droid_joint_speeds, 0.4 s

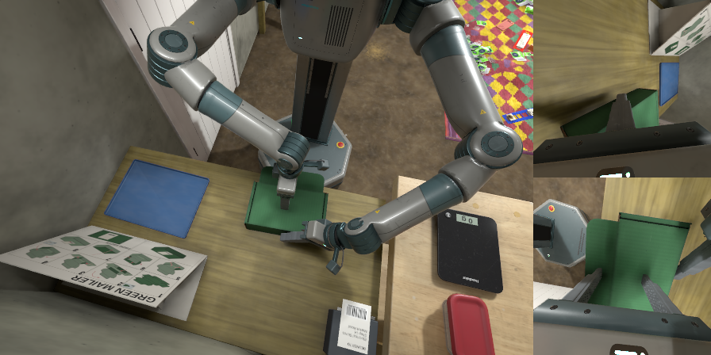R joints 99 9 -113 93 -82 68 -16, 576 34 88, -1 0 -100, 99 13 -1, 93. L joints 80 34 -101 78 -54 41 29, 711 69 55, 9 -70 -71, 9 -70 71, 0. Torso joints 721. Base. Camera 897 99 896, -39 -16 -91, -32 95 -3

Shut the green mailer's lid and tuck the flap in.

[0.09, 0.02, -0.16, 0.45, -0.62, -0.24, 0.62, 0.25, 0.00, 0.00, 0.00, 0.00, 0.00, 0.00, 0.00, 0.99, 0.000, 0.000, 0.000, 0.000]
